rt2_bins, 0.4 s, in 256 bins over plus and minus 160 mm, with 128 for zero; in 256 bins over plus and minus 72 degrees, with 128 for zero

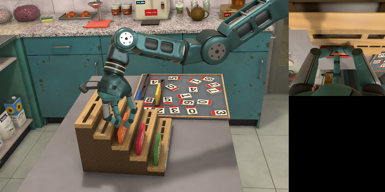R 557 345 141, -8 -1 -100, -31 -95 3, 6, tips 0 -9 150, 7 4 150, -14 8 153. Base. Camera 179 1066 644, 34 -82 -46, -93 -35 -6

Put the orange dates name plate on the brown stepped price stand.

0 128 128 128 128 128 128 215 128 115 132 141 135 133 114 136 133 128 128 128
